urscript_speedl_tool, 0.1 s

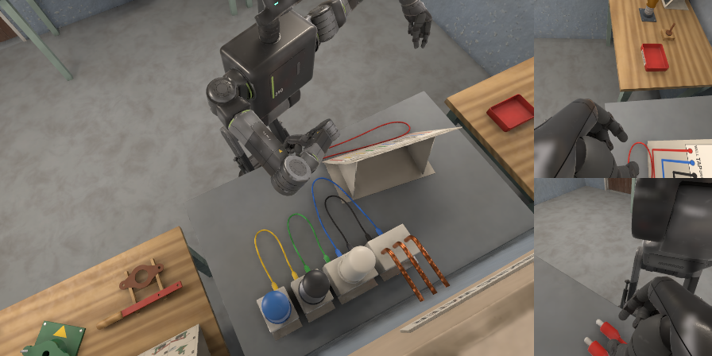R 13 1202 633, -33 83 -45, -65 14 74, 16, tips 15 25 124, 15 69 125, 7 43 74, -10 40 66, -21 39 60. L 477 885 899, 2 71 -70, -74 -46 -49, 16, tips 15 -25 124, 16 -69 126, 7 -43 74, -10 -40 66, -21 -39 59. Base. Camera 2089, -6 91 41, 100 6 0

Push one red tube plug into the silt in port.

speedl(in_tool([-0.009, 0.011, 0.065, 0.00, 0.00, 0.00]), a=5) # right
rq_move(214) # right
set_thumb([0.000, 0.000, 0.000]) # right
set_index([0.000, 0.000, 0.000]) # right
set_middle([0.000, 0.000, 0.000]) # right
set_ring([0.000, 0.000, 0.000]) # right
set_little([0.000, 0.000, 0.000]) # right
speedl(in_tool([0.000, 0.000, 0.000, 0.00, 0.00, 0.00]), a=5) # left
rq_move(212) # left
set_thumb([0.000, 0.000, 0.000]) # left
set_index([0.000, 0.000, 0.000]) # left
set_middle([0.000, 0.000, 0.000]) # left
set_ring([0.000, 0.000, 0.000]) # left
set_little([0.000, 0.000, 0.000]) # left
set_base([0.000, 0.000, 0.00])
